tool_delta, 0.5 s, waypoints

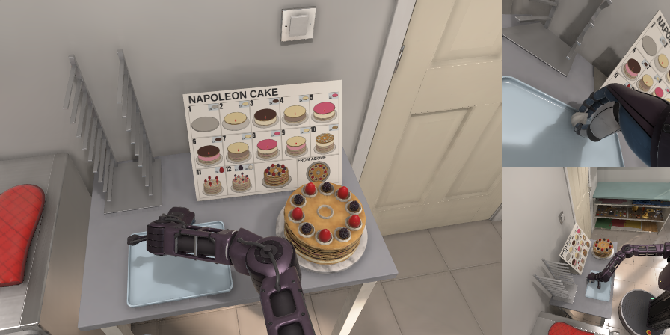R -194 893 550, 1 99 11, 9 -12 99, 18, tips 13 25 104, 20 55 105, 5 54 105, -8 34 53, -18 33 48. Base. Camera 1721, -1 76 65, 100 1 0

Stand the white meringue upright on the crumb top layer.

R463512438500500500485t500504499i499496499m500497499r500500499l500501498 B500500500
